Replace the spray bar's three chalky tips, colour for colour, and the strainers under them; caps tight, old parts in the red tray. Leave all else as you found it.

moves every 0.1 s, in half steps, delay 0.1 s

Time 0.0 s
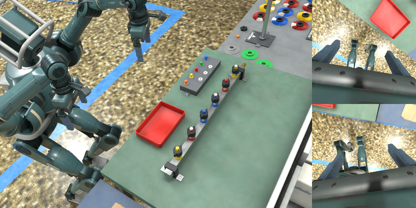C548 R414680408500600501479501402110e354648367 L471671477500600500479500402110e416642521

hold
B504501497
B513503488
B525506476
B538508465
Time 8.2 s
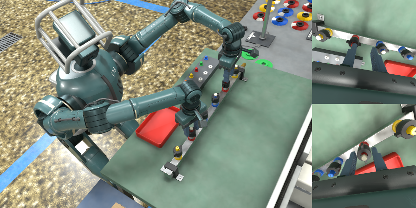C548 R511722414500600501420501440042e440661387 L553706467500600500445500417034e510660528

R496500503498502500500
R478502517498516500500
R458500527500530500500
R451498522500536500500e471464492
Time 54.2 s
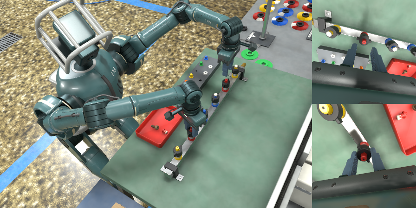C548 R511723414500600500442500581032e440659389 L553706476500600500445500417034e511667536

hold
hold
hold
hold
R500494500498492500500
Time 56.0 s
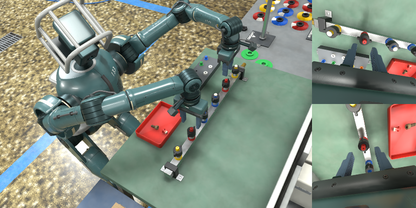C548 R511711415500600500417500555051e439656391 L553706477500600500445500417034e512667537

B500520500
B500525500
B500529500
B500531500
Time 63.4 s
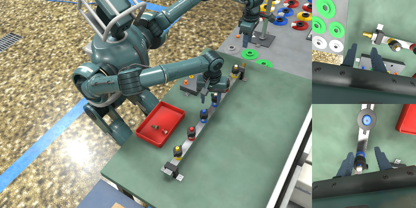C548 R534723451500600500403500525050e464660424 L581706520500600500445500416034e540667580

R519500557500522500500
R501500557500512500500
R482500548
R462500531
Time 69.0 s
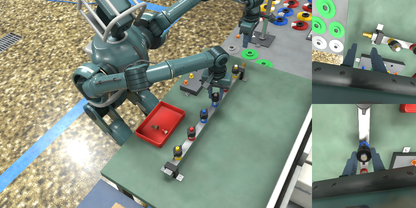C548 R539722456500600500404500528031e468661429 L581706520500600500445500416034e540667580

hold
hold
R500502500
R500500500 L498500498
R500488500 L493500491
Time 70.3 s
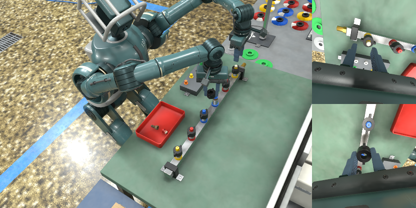C548 R531707444501600500402501518031e459655422 L567708497500600500445500416034e541663567

R441502410500506502500e434496445 L444508414
R439504410500506500500e432502447 L446508415
R439506410500506500500 L446508417
R441504412500506502500 L446508417
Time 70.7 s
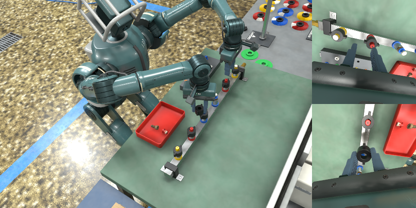C548 R518708424501600500403501523031e444655408 L555710479500600500445500416034e540660552

R441502412500506502500 L448508421
R441502412500506500500e436512468 L454506432e480496435
R439504410500506500500 L463506443e479496447
R441504412500506500500 L475504461
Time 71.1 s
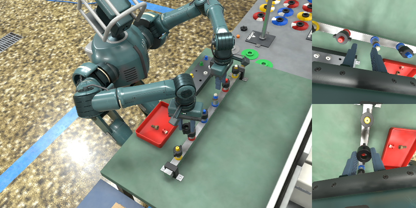C548 R505708404501600500404500527031e429658399 L543712461500600500445500416034e536660536

R442504414500508502500 L485502478
R449502425498508502500 L495500491
R457502438498506500500
R471502456500506500500
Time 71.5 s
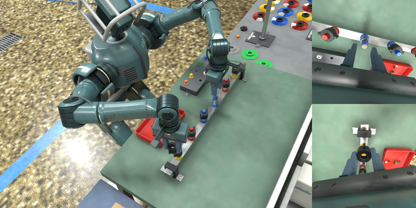C548 R492709386500600500405500532031e417662394 L540712455500600500445500416034e534660530

R483500474500506500500 L500500500
R493500489
hold
hold
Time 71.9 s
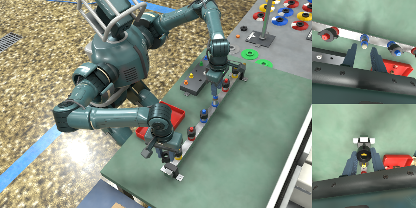C548 R488709379501600500407501536031e414664393 L540712455500600500445500416034e534660530

L498510500
L496522499
L498536500
L500544500
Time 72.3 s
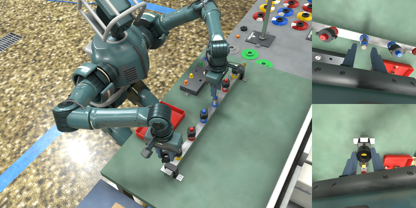C548 R488709379501600500407501536031e414664393 L539714455500600500445500416034e535661530

L500538500
L500524500
hold
L500502500
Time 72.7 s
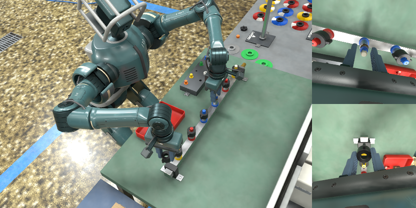C548 R488709379501600500407501536031e414664393 L539722455500600500445500416034e536664530

L500500500500500500478
hold
hold
hold
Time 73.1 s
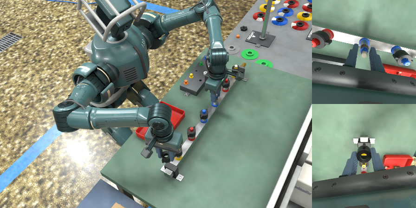C548 R488709379501600500407501536031e414664393 L539723455500600500445500416023e537664530

hold
hold
hold
L500500500500500500490
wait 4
L500488500
L498474500
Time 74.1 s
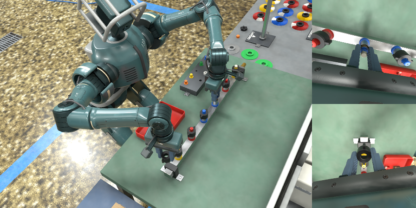C548 R488709379501600500407501536031e414664393 L539722455500600500445500416018e537664530

L498456500503500504500
L492446501509500511500
L470456496510500513500
L447476491508500513500e481490473
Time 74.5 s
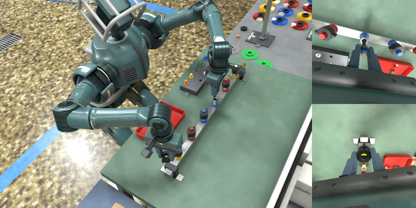C548 R488709379501600500407501536031e414664393 L538713455495600504445500416018e535662528

L423496486508500513500e481492471
L407508482508500513500e482500467
L402518481508500513500e480504463
L402522481508500515500
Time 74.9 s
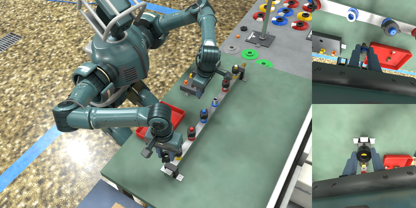C548 R488709379501600500407501536031e414664393 L520712452485598510445500416018e531661522

L404522482508500515500
L404522480508500513500
L404524480508500513500
L409524482508500513500
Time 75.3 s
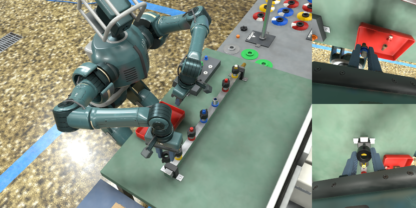C548 R488709379501600500407501536031e414664393 L498717447475595517445500416018e526664513

L423524486508500513500
L439522488508500515500e480520467
L461518493508500515500
L478514497508500513500
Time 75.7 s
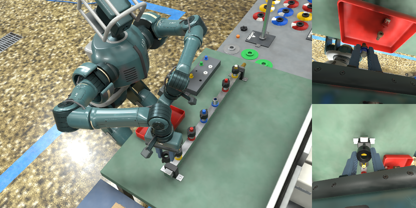C548 R488709379501600500407501536031e414664393 L483722444465591523445500417018e521668505

L490508499
L498502500502500502500
hold
hold
L500508500
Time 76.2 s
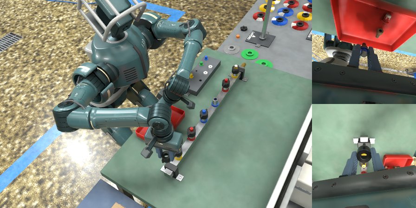C548 R488709379501600500407501536031e414664393 L481724444461588526445500417018e520671502

L500516500
L500530500
L500542500
L498544500
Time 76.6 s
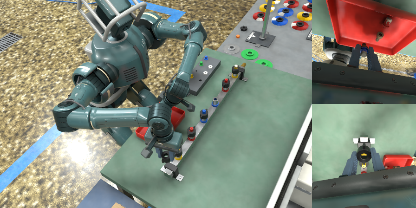C548 R488709379501600500407501536031e414664393 L481729444461588526445500417018e521673502

L500540500
L500528500
L500516500
L500508500
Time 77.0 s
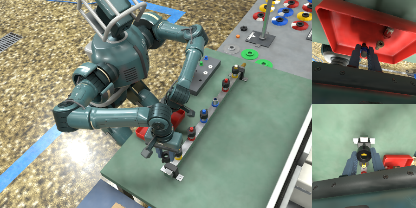C548 R488709379501600500407501536031e414664393 L481736444461588526445500417018e522677501

hold
hold
hold
L500498500500500500516
hold
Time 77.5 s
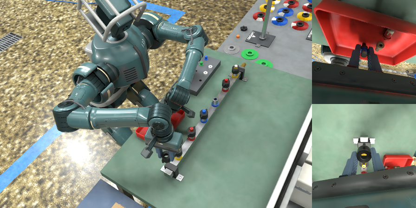C548 R488709379501600500407501536031e414664393 L481737444461588526445500417018e522678501

L500500500
hold
hold
hold
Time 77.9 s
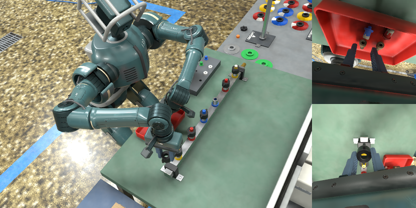C548 R488709379501600500407501536031e414664393 L481737444461588526445500417034e522678501

L500494500
L500482500
L500464500498500498500e493474505
L502448500495500493500e491458509
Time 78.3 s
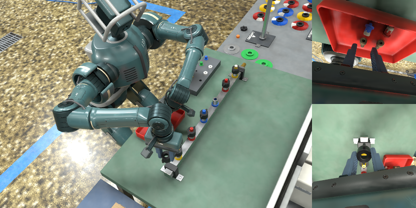C548 R488709379501600500407501536031e414664393 L481734444461588526445500417034e522677501

L513446512493500489500
L530460532493500489500
L546478554493500489500
L556492570493500491500
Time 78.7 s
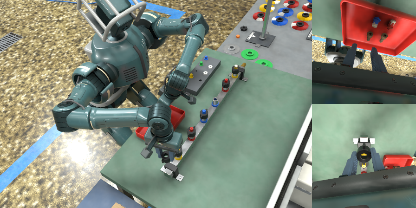C548 R488709379501600500407501536031e414664393 L485724449468592521445500417034e523668507

L563500578493500491500e547474587
L567504579493500489500
L565506579495500489500
L565506579495500489500
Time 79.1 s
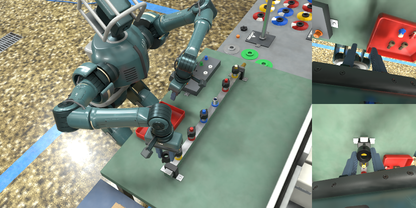C548 R488709379501600500407501536031e414664393 L499724466475596516445499417034e534662526

L565508579493500489500e526492594
L565508579493500489500e520494597
L565506579495500489500e516502597
L565506579495500489500e512510598
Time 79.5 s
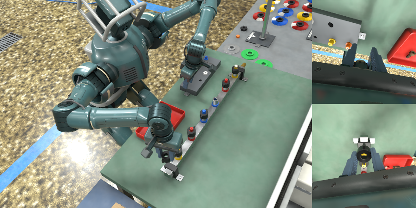C548 R488709379501600500407501536031e414664393 L513726484483598510445499416034e540661547

L565508579493500489500e506516599
L563508577493500489500e500520599
Re501492504 L556506570495500489500e497522588
L549504559495500489500e492520576
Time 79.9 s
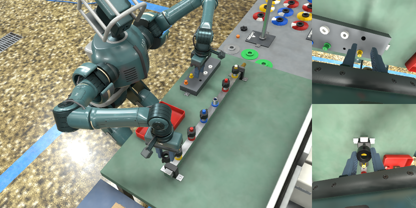C548 R488709379501600500407501536031e414664393 L527728501491599505445499416034e541665569

L537504543493500489500
L525502525493500489500
L514500514495500491500
L505500505
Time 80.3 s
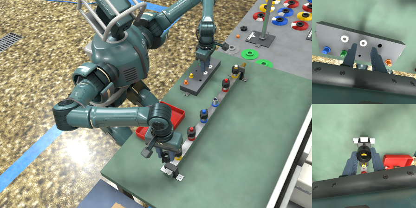C548 R488709379501600500407501536031e414663393 L534728509499600500445499416034e540669583

hold
hold
hold
hold
hold
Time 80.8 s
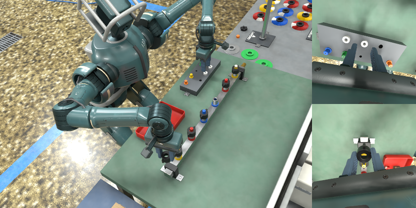C548 R488709379501600500407501536031e414663393 L534728509500600500445500416034e539669584

hold
hold
hold
hold
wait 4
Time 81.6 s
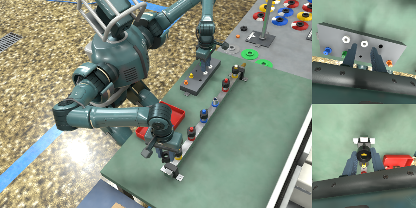C548 R488709379501600500407501536031e414663393 L534728509500600500445500416034e539669584

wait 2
L500508500
L500518498
L500530498
L500536500
